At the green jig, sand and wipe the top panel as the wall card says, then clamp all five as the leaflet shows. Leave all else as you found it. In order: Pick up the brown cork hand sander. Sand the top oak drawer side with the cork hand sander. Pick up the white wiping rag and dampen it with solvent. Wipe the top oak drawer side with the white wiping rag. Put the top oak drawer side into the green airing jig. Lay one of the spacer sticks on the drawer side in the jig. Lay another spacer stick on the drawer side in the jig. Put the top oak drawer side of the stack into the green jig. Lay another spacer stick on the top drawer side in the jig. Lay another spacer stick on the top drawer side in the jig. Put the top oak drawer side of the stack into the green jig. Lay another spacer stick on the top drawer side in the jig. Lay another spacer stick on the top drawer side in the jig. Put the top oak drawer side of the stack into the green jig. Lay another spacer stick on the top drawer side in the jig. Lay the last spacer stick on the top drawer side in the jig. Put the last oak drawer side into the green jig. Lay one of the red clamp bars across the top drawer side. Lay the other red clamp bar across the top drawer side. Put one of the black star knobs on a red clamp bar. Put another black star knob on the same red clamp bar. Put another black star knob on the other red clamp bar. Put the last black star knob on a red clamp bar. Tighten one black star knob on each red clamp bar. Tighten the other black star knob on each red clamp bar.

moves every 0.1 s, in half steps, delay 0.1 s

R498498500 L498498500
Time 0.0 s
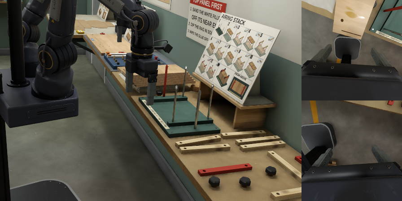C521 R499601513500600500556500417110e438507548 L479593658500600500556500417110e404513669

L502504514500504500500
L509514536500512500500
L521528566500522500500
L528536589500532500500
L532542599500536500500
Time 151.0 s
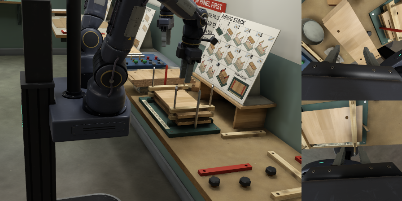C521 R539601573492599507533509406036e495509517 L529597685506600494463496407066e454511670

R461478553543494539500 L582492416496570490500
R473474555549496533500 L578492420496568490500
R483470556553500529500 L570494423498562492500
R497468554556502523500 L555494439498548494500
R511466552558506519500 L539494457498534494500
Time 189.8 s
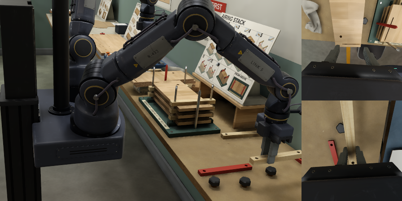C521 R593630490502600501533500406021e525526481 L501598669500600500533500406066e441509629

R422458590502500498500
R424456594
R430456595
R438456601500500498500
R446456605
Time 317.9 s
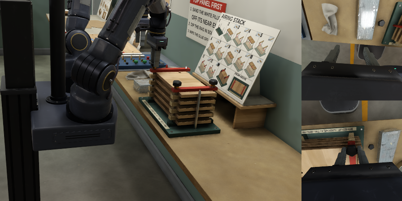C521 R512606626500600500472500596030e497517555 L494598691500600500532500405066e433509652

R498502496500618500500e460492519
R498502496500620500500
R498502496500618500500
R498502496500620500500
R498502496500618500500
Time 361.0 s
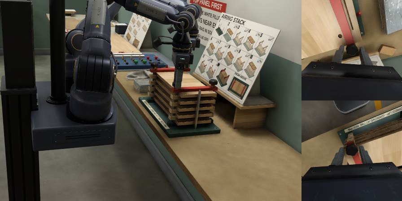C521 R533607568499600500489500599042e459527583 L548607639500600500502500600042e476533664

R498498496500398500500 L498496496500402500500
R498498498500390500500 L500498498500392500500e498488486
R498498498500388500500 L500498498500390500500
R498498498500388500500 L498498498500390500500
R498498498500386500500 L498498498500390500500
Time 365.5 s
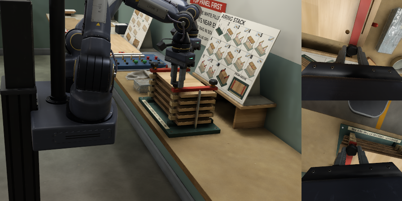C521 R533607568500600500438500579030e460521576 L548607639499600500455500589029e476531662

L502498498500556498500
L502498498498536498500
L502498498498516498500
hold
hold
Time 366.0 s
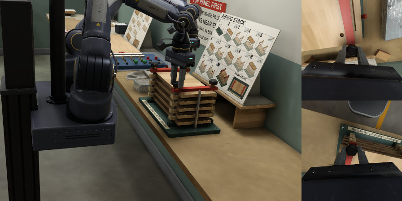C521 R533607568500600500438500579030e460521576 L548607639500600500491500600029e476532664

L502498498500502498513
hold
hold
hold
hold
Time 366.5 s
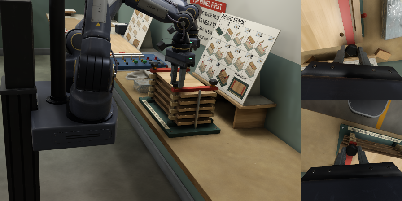C521 R533607568500600500439500579030e460521576 L548607639500600500492500600042e476532664

hold
L498498498500484500500
L498498498500456500500
L498498496500424500500
L498498496500398500500e500490486
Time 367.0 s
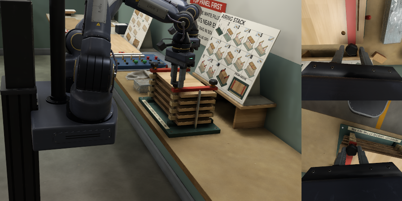C521 R533607568500600500439500579030e460521576 L548607639500600500464500593042e476531662

L498498498500384500500
L500498500500378500500
L500498498500380500500
L498498498500380500500
L498498498500380500500
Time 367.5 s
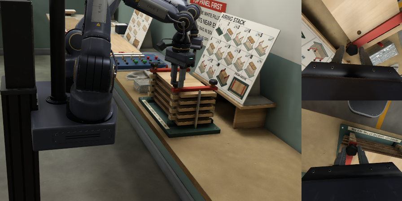C521 R533607568500600500439500579030e460521576 L548607639500600500403500523042e475528658

L498498498500380500500
L500498498500390500500
L498496498500410500500
L498496498500438500460
L498500498500470500460
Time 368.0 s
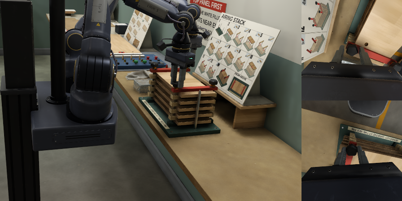C521 R533607568500600500439500579030e460521576 L548607639500600500424500435042e475524652

L498500498500492500460
L498500498500500500468
L500500498500514500500
L500500498500536500500
L500500498500562500500
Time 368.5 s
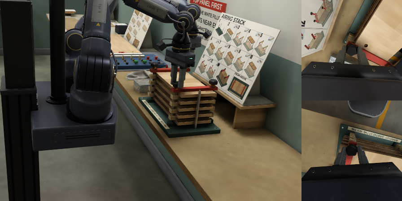C521 R533607568500600500439500579030e460521576 L548607639500600500425500434030e475523651

L500500498500584500500
L500500498500590500500
L500500498500580500500
L500500498500558498500
L500500500500528498500
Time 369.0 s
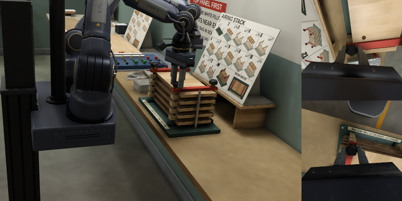C521 R533607568500600500439500579030e460521576 L548607638500600499400500496030e475526656

hold
hold
L500500500502526500500
L500500500502552500500
L500498500500576498500
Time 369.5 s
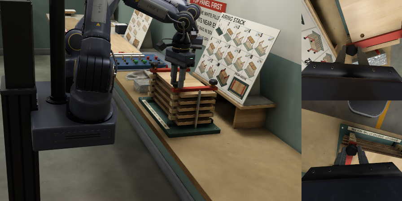C521 R533607568500600500439500579030e460521576 L548607638500600500401500510029e475526656

L500498500500590498500
L500498500500588498500
L500498498500568498500e502514518
L500500498500540498500
hold
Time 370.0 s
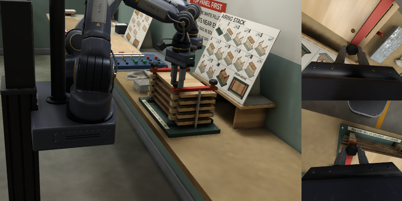C521 R533607568500600500439500579030e460521576 L548607639500600499427501568029e475529660

hold
hold
L498500496502526500500
L498500496502552500500
L500500498500576500500
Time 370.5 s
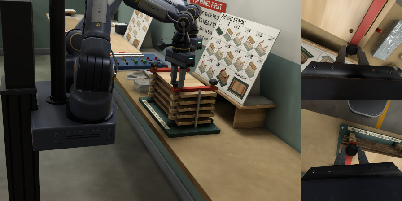C521 R533607568500600500439500579030e460521576 L548607639500600500441500581030e475530661

L500498498500590500500
L500498498500586498500
L500498498500566498500
L498498498500538500500
L498498498500516500500
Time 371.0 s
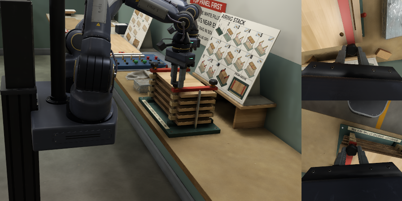C521 R533607568500600500439500579030e460521576 L548607639500600500497500600029e476533664

hold
L498498498500504500500
R500498496500500500514 L498498498500504500515
hold
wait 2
R498500500
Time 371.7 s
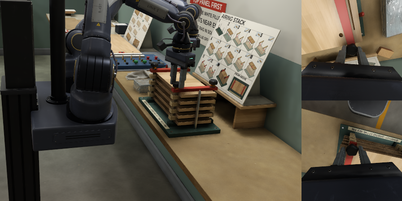C521 R533607568500600500439500579044e460521576 L548607639500600500499500600035e476533664

R498500500
hold
hold
L500500498500478500500
L498500498500452500500
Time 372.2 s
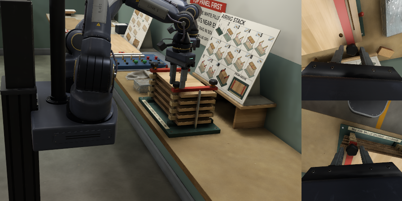C521 R533607568500600500439500579044e460521576 L548607639500600500499500600044e476533665

L498498498500430500500
L498498498500416500500
L500498498500412500500
L498496498500412500500
L498496498500422500500e500494490
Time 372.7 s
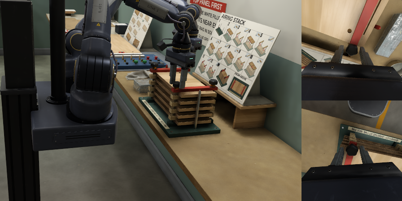C521 R533607568500600500439500579044e460521576 L548607639500600500436501577044e475530661

L498496498500438500460
L498500498500466500460
L498500498500488500460
hold
L498498498500504500500
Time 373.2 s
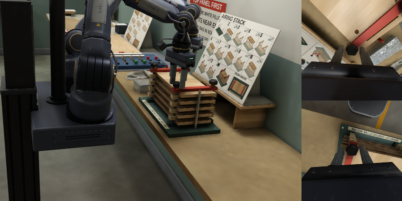C521 R533607568500600500439500579044e460521576 L548607639500600500412500548041e475529659

L498498498500518500467
L500498498500534500500
L500498498500542500500
L500498498500544498500
L500498498500528498500
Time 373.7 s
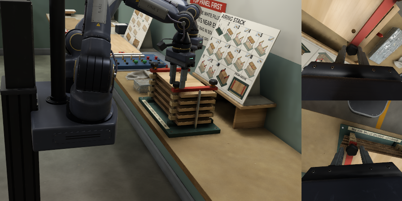C521 R533607568500600500439500579044e460521576 L548607639500600499425500566030e475529660

hold
L498498496500504500500
hold
L498498496500502500515
L500498496500502500500
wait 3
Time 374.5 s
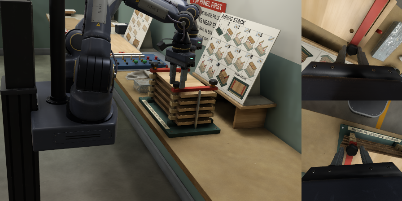C521 R533607568500600500439500579044e460521576 L548607639500600499431500572028e475530661

hold
hold
hold
R498472498 L496472500
R500448498500496500500 L494446500500496500500
R504446500500474500500 L488442498500472500500
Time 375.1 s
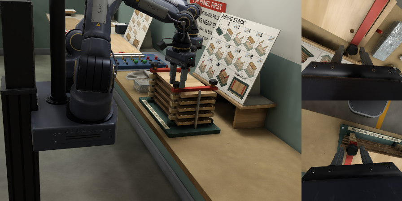C521 R533604568500600500439500579044e458520575 L548604639500600499431501573044e474528660

R512460502500448500500 L482458494500446500500
R520476506500424500500 L478478492502422500500
R524488506500408500500 L472488487500406500500
R524496506500402500500 L470494487500398500500
R526496507502398500500e539476459 L470496489500396500500
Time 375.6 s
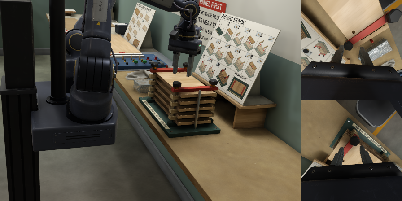C521 R537596569500600500408500540044e462514566 L544596637501600500404501529044e469523657

R524496506502400500500e541482461 L470496489500398500500
R524496508500400500500 L470496487500398500500
R526498509500398500500 L470496487500396500500
R526496507502400500500 L470496487500398500500
R526496507502398500500 L470496489498396500500
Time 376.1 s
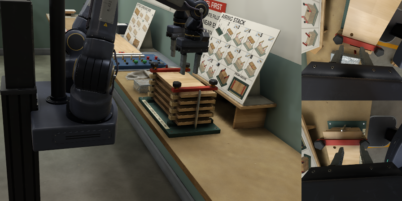C521 R544596571499600500413499451044e472509555 L536596635501600500420501440044e462516651

R524496508500398498503 L468496489498396500503
R524498508500400498500e534500481 L470498489500398500500
R524498508500400500500e534502483 L470496489500398502500
R524498506500398500500e536504481 L470496489500396500500
R524496508502400500500e536506481 L470496489500396500500
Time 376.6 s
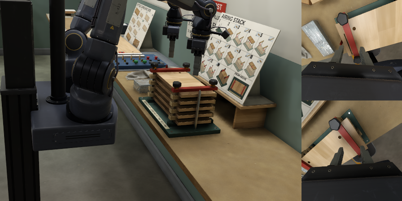C521 R551595574500600500495500400047e484508546 L528595632500600500510500401047e455511646

R524496508502400500500 L468498487500396500500
R526496509500398500500 L468496487498396500500
R526498507500398500500 L468496487498396500500
R524498508500398500500 L470496489500396500500
R524498508500398498500 L470498489500396500500
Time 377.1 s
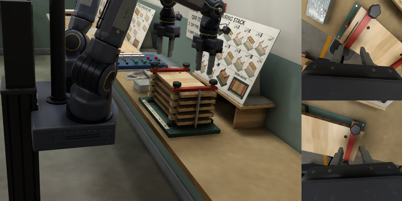C521 R558595576499600500570500428047e492510543 L521595629500600500581500441047e449508643

R524496508500398498500e530510493 L470498489500396500500
R524496508502398500500e530512495 L470496489500400500500
R524496508502398500500 L472496491500408500500
R524498506500404500500 L478498494500428500500
R522498506500410498500 L484498494500448500500
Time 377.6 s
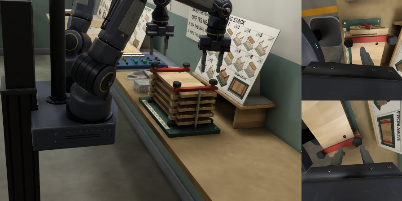C521 R564594578500600501599500511047e500513540 L514594627500600500597500526047e443506640

R516498506500432498500 L492498496500474500500
R510496504500452500500
R504498500500474500500
hold
hold
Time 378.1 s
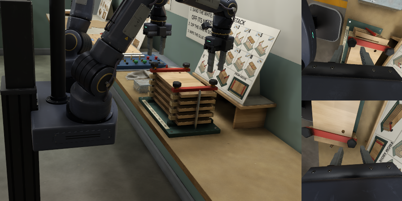C521 R569594580500600500578500563047e505515538 L513594626500600500587500548047e441506640

R498498500
R498500500500500500500 L498502500
R498516500 L498516500
R498534500 L496534500
R498542500 L498542500
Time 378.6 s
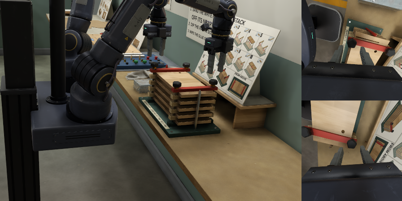C521 R569596580500600500578500563047e505515538 L513596626500600500588500548047e442506640

R496540500 L498540500
R498534500 L498534498
R498528500500500500460 L498530498498500498460
R498516498500500500460 L498518500498500498460
R498508500500500498460 L498506500500500500460
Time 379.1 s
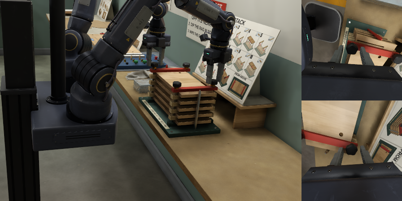C521 R569606580500600500578500562047e508517540 L512606626500600500588500548047e446506639

L498500498500500500460
R498498500500504500461 L498498498500504500469
R498498500500528500500e494500514 L498498498500528500500
R498498500500558500500 L498498498500556500500
R498498498500588500500 L498498498500584500500
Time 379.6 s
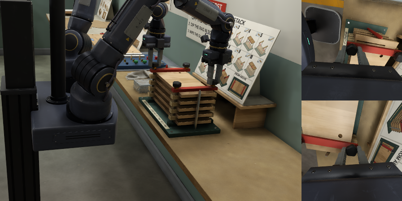C521 R568606580500600500586500551029e507517541 L512606626500600500593500536030e447507640

R500498498500606500500 L498498498500602500500
R500498498500616500500 L498498498500614500500
R500498498500616500500e483502536 L498498498502614500500
R500498498500620500500 L498498498500616500500
R500498498500620500500 L498498498500616500500
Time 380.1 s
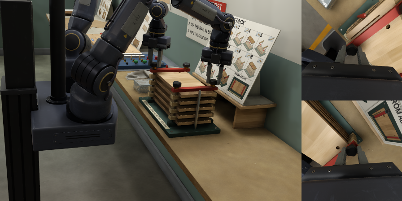C521 R568606580500600500591500459029e504517548 L512606626500600500584500446030e447507643

R500498498500618500500 L498498498500616500500
R500498498500618500500e483508540 L498498498500614500500
R500498498500620500500 L498498498500616500500
R500498498500618500500 L498498498500614500500
R500498498500616500500 L498498498500614500500e504510520
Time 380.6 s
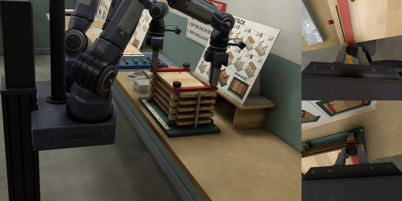C521 R568606580499600500507500400029e499519557 L512606626500600500496500400030e447509646

R500498496500616500500 L498500498500614500500
R500498496498620500500e485520546 L498500498500616500500
R500498496498620500500 L498500496500614500500
R500498496498618500500 L498500496500616500500
R500498496498616500500 L498500496500614500500
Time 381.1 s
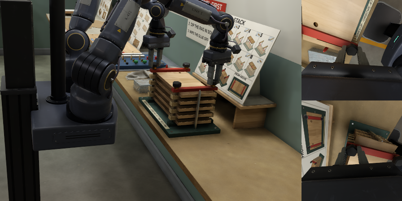C521 R568606580500600501416500445029e495522567 L512606626500600500413500451030e448510651

R500498496498618500500e489530542 L498500496500616500500
R500498496500620500500 L498500496500616500500
R500498498500620500500 L498500496500616500500
R500498496500618500500 L498500496500614500500
R500498496500618500500e495534538 L498500496500616500500
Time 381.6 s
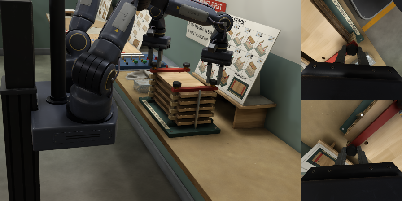C521 R568607580500600500412500547029e492529577 L512607626500600500414500551030e448513655

R500498496500614500500 L498500496500614500500
R500498496500598500500 L498500498500612500500
R500498496500576500500 L498500498500610500500
R500498496500544500500 L498500498500596500500
R500498496500518500513 L498500498500576500512
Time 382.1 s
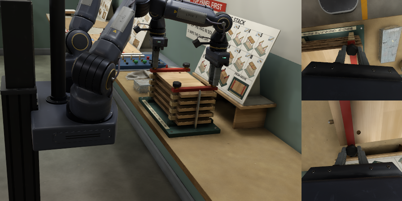C521 R568607580500600500479500598029e491536584 L512607626500600500505500600030e449516660

L498500498500542500500
L498498498500516500500
hold
L498498498
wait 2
R498500498500470500500 L498498498500472500500
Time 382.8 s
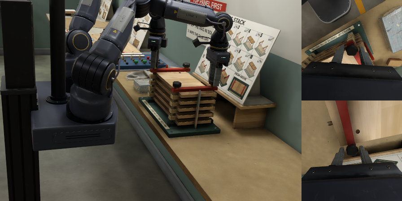C521 R569606580500600500480500598042e491536584 L512607626500600500523500597042e450516661

R498500498500440500500e504490488 L498498498500440500500
R498498498500410500500 L500498498500410500500
R498498498500394500500 L500500498500394500500
R498498500500382500500e507472470 L498500498500382500500
R498498498500380500500 L498498498500380500500
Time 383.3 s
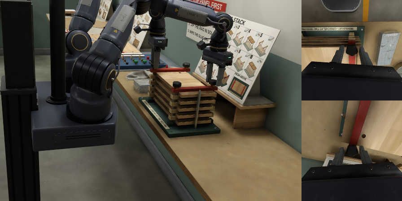C521 R569607580500600500430500571042e492532580 L512607626500600500467500594042e449515658

R498498498500380500500 L498498498502380500500
R498498498500378500500 L498498498500380500500
R498500498500380500500e511478466 L498498498500382500500
R498498498502380500500 L498498500500380500500
R498498500502382500500 L500498498500380500500
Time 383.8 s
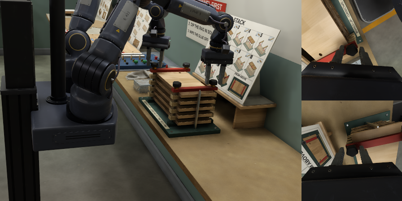C521 R568607580500600500408500462042e494524569 L512607626500600500400500505042e448511652

R500498498500382500500 L500498498500380500500
R498498498500382500500e515486468 L498500498500382500500
R498498498500380500500 L498500498500380500500
R498498500500378500500 L498498498500380500500
R498500498500382500500 L498498498500382500500
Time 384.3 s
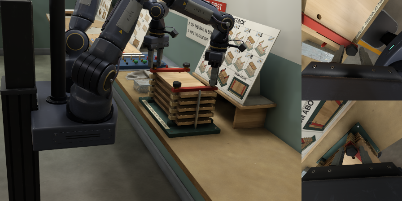C521 R568607580500600500489500401042e498519559 L512607626500600500448500415042e448509648

R498498498500380500500 L498498500500380500500
R498498498500382500500e515494468 L498500498500382500500
R498498500500384500500 L498498498500384500500
R498500500500384500500 L498498498500384500500
R500498498502382500500 L498498500500382500500
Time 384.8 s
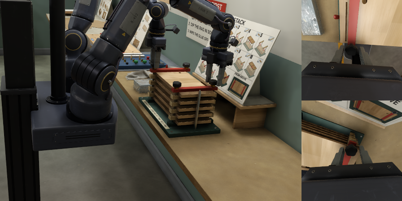C521 R568607580500600500582500443042e503517550 L512607626500600500550500413042e447508644

R498498498502380500500 L498500500500380500500
R498498500500382498500e515502472 L498500498500382500500
R498500500500382498500 L498498498500382500500
R498498500500382500500 L498498500500382500500
R498498498500382500500 L498498500500382498500
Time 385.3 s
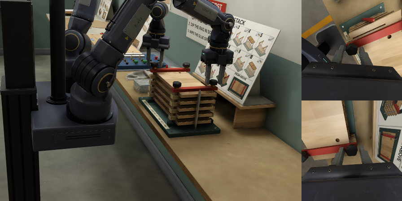C521 R569607580500600500589500546042e507518541 L512607626500600500600500503042e447507640

R498498498500384500500e514504478 L498500498500384498500
R498500498500380500500 L498498498500384500500
R498498500500382500500 L498498500500402500500
R498498500500386500500 L500498500500424500500
R498496500500402500500 L498498500500456500500
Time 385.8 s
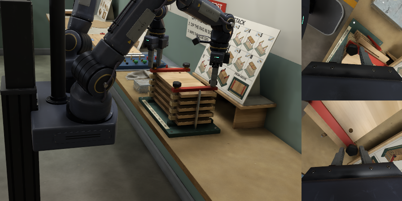C521 R569607580500600500512500599042e511519536 L512607626500600500559500581042e447506637

R498498498502422500460 L498498498500482500460
R498498498502456500460 L498500500500498500460
R498500500500482500460 L498500500500502500460
L498500500
R498500500500506500463 L498500500500504500500
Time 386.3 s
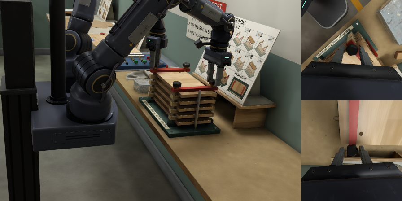C521 R568606580500600500456500590031e513520532 L512607626500600500542500591034e447506637

R498500498500530498500 L498500498500528500470
R498500498500558498500e490494518 L498500498500558500500
R498500498500588500500 L498500498500588500500
R498500498500608500500 L498500498500608500500
R498500498500616500500 L498500498500616500500
